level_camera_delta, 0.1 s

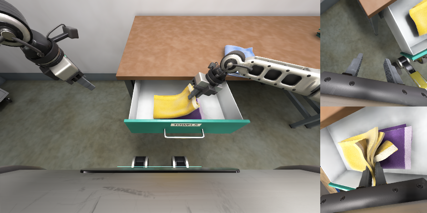R 152 408 308, -40 92 0, 92 40 0, 10. L -274 285 287, 7 97 25, 72 13 -68, 53. Base. Head 0 58. Camera 1178, 0 85 53, 100 0 0

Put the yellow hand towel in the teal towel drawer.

R512487498500500501496 L500500500 B500500500 E500500
